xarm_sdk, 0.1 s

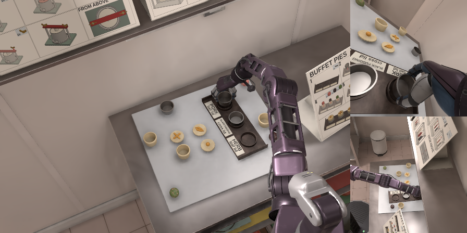R 268 -665 63, 0 0 -100, 99 13 0, 51, tips 13 7 105, 20 70 105, 5 70 105, -9 35 50, -18 34 46. Base. Camera 239 305 1374, 14 -55 -83, -99 -12 -9
arm.set_servo_cartesian([268.1, -664.8, 63.5, -179.8, -0.2, 97.5])
arm.set_gripper_position(537)
arm.move_thumb(12.7, 6.6, 104.7)
arm.move_index(19.8, 70.2, 105.5)
arm.move_middle(5.4, 70.1, 105.2)
arm.move_ring(-8.7, 34.9, 49.6)
arm.move_little(-18.0, 33.7, 45.6)
base.move(0.0, 0.0, 0.0)

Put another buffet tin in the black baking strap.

arm.set_servo_cartesian([268.1, -666.2, 50.4, -179.9, -0.2, 97.5])
arm.set_gripper_position(379)
arm.move_thumb(12.7, 12.7, 104.4)
arm.move_index(19.9, 67.8, 104.7)
arm.move_middle(5.4, 66.5, 104.6)
arm.move_ring(-8.9, 35.1, 49.2)
arm.move_little(-17.7, 33.7, 45.7)
base.move(0.1, -0.2, 0.0)
